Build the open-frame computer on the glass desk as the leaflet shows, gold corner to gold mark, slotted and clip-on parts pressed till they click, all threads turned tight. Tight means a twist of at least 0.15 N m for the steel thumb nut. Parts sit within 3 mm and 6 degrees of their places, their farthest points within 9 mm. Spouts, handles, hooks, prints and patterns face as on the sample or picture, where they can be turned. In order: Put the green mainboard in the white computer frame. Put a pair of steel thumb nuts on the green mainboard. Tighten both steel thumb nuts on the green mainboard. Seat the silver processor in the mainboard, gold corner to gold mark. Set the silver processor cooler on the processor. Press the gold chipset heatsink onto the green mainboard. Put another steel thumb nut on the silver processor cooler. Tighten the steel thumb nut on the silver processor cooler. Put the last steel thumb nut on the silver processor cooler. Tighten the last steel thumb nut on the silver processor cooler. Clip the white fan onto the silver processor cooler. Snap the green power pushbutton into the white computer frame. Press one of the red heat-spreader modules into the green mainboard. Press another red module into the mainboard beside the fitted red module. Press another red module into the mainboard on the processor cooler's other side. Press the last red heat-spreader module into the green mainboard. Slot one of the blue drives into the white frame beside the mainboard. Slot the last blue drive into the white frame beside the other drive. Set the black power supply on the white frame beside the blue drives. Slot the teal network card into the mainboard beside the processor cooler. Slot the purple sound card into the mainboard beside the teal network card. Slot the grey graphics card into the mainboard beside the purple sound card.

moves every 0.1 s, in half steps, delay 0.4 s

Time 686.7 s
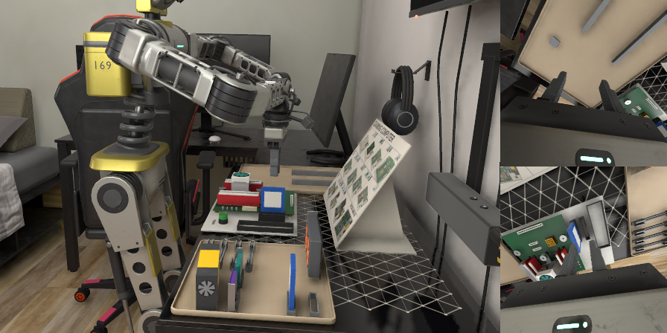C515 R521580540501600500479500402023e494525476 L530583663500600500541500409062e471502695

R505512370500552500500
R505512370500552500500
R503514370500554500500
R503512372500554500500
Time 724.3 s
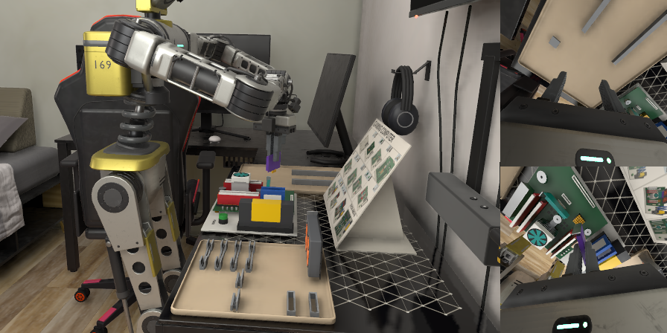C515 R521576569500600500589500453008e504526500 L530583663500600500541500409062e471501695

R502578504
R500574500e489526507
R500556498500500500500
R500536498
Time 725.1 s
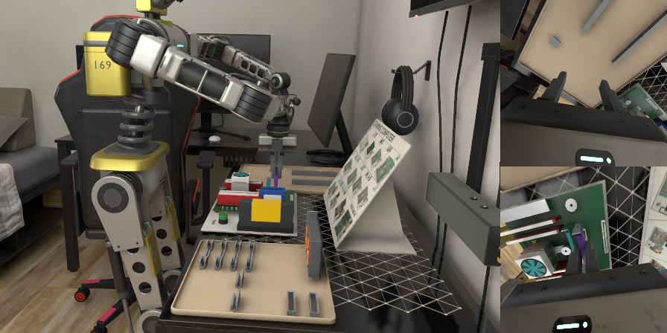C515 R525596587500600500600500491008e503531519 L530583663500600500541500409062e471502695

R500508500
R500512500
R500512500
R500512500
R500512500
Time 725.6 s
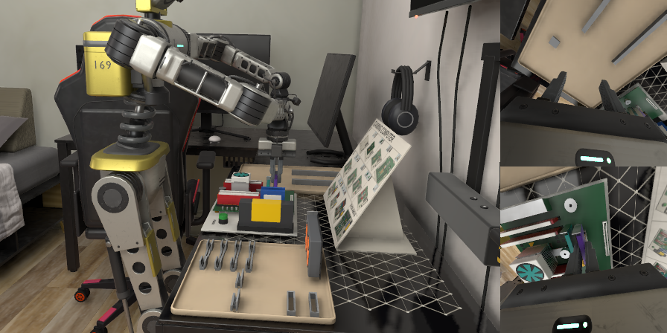C515 R525599587500600500600500491008e503532520 L530583663500600500541500409062e471502695

R500510500
R500506500
R500502500
hold
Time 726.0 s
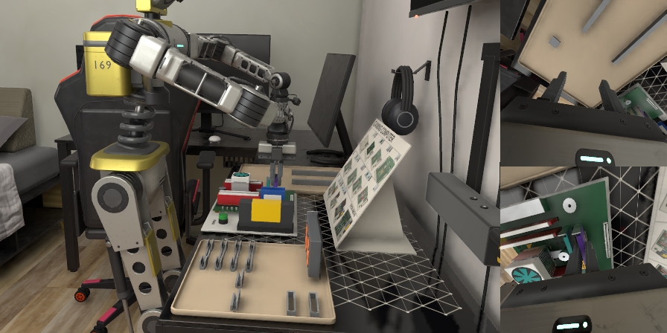C515 R525602587500600500600500491008e502534520 L530583663500600500541500409062e471502695

hold
R500506500
R500510500
R500520500
R500530500
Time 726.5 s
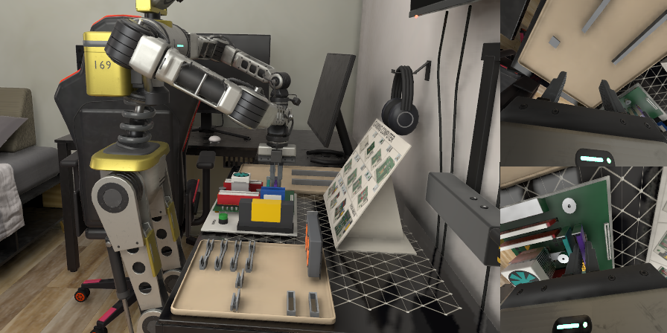C515 R525603587500600500600500491008e502534520 L530583663500600500541500409062e471502695

R500536498
R500540498
hold
hold
R502528500
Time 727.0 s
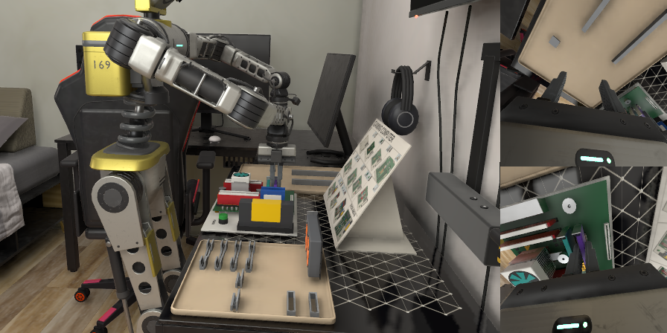C515 R525603587501600500600499491008e502534521 L529582662500600500541500409062e471501695

R500518500
R502508500
R502498500
R502496500
hold
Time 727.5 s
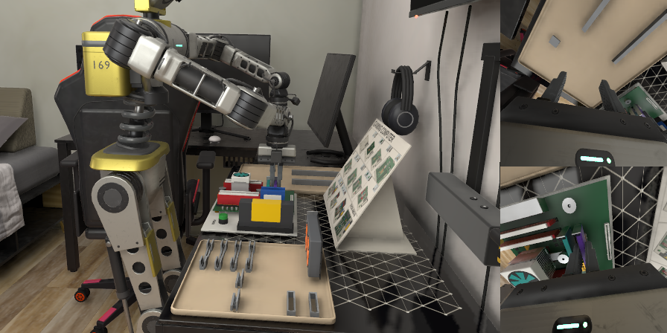C515 R525603587500600500600500491008e502535521 L529583662500600500541500409062e471502695

hold
hold
R502498500
R502500500500500500510
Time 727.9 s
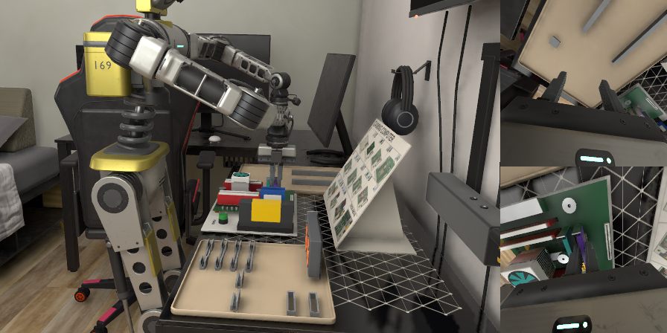C515 R525603587500600500600500491008e502535520 L530583663500600500541500409062e471502695

R502500500500500500506
R498498500
R498486500
R500470500
R500444500
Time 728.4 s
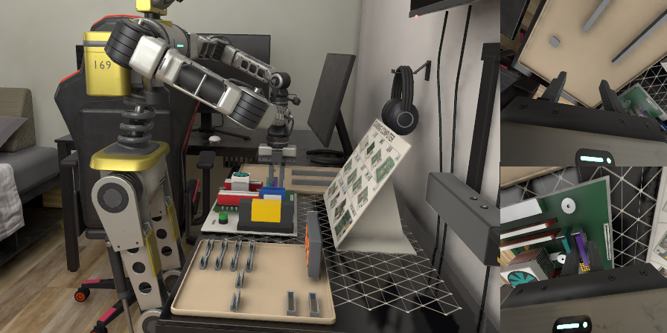C515 R525603587500600500600500491018e502535520 L530583663500600500541500409062e471502695

R500426494
R504428474
R508444448498500500526e512468447
R512470417e504478420
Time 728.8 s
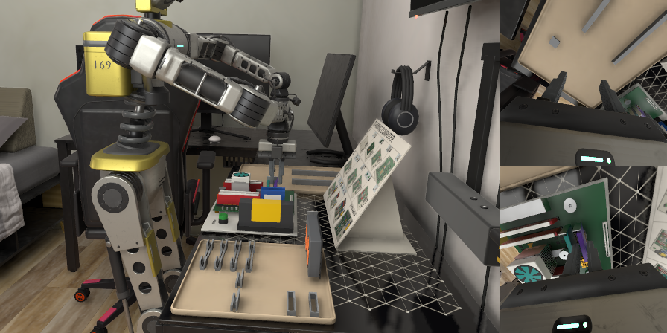C515 R525599587500600500600500491014e502533520 L530583663500600500541500409062e471502695

R516490391e491488399
R517502377e480494390
R517502375e471490394
R517504375e465488399
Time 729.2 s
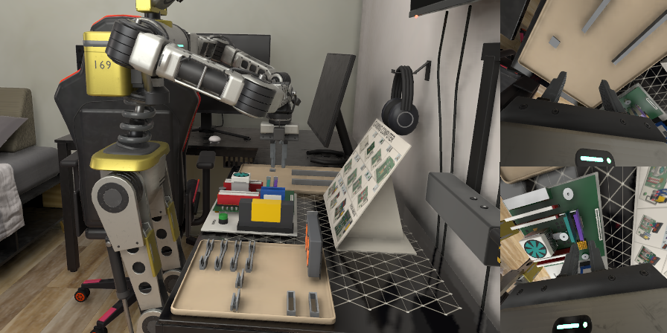C515 R526585580501600500600499491035e505527513 L530583663500600500541500409062e471502695

R517504375
R517504375
R517504375
R517504375500498502500
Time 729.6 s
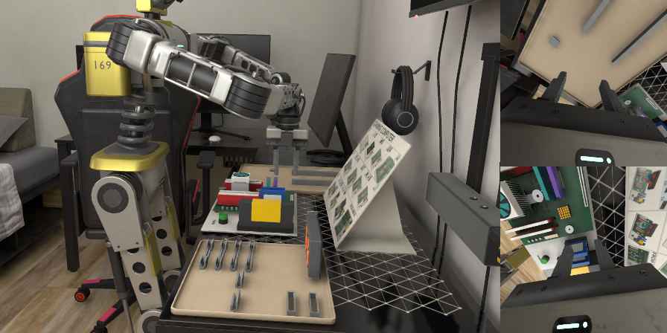C515 R530585553501600500600499491040e502525490 L530583662500600500541500409062e471502695

R519504375
R519504375500500500500
R517504377e453478453
R517504379
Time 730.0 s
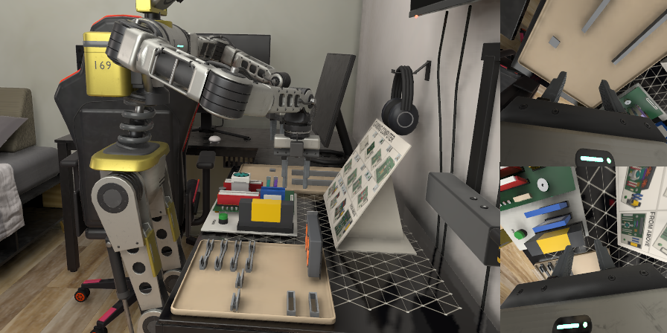C515 R533585526500600500600500492040e492522471 L530583662500600500541500409062e471502695

R516502389
R512502417
R508502446
R504502474
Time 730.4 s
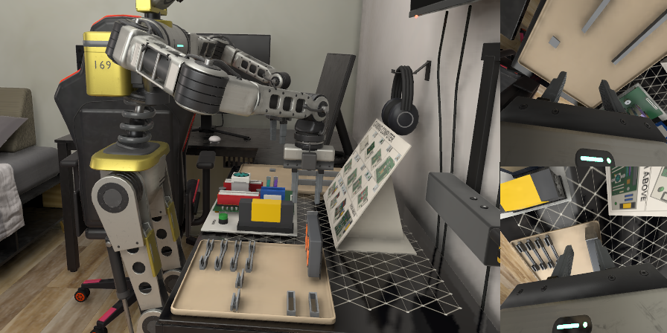C515 R537586500500600500600500492040e481518459 L530583662500600500541500409062e471502695

R501500492
hold
hold
R500508500
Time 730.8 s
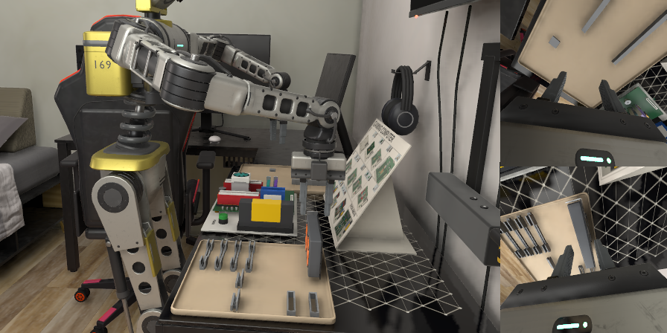C515 R540587483500600500600500492040e476516454 L530583663500600500541500409062e471501695

R500518500
R500534500
R500546500
R500548500500498500500
R500540502
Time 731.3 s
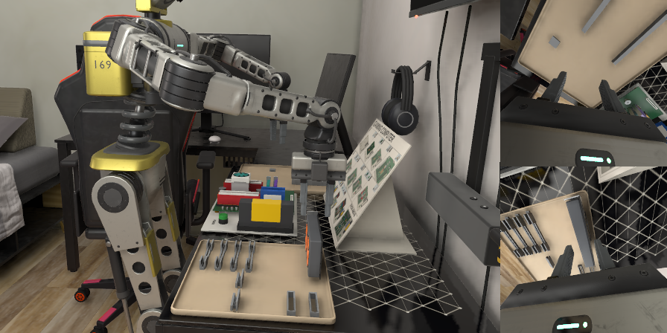C515 R540587483500600500600500492040e476516454 L530583663500600500541500409062e471501695

R500526500
R500514500
R500506500
hold
